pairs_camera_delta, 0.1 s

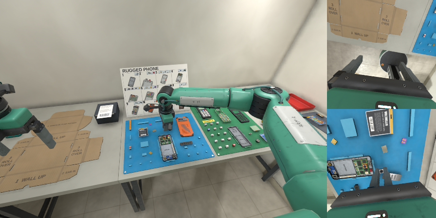R 9 102 706, -1 78 63, -25 -61 75, 12. L -390 110 371, 0 78 62, 98 -12 15, 110. Base. Camera 554, 0 -78 -62

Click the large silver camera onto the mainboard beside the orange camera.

R: position x=-14 y=+26 z=-29 rotation rx=-0.5 ry=+2.0 rz=+1.5 grip=-3 | L: position x=+0 y=+0 z=+0 rotation rx=+0.1 ry=+0.0 rz=+0.1 | base forward=+0 left=+0 turn_left=+0.0
